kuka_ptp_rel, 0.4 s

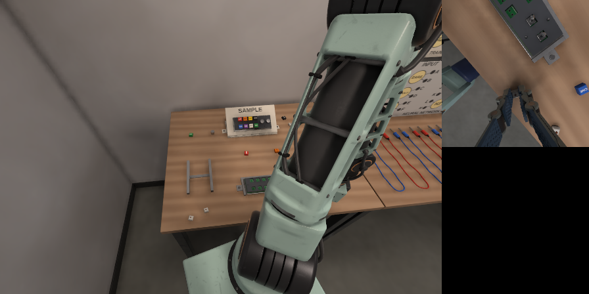R joints 40 26 -30 140 36 21 -156, 149 -282 23, 0 0 -100, 81 -58 0, 15. Torso joints 313. Base. Camera -8 109 665, 61 -22 -77, -34 -94 0

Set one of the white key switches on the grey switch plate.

PTP_REL {A1 -1.86, A2 -1.29, A3 -1.71, A4 0.27, A5 -1.68, A6 0.99, A7 1.58}
GRIP(7.4)
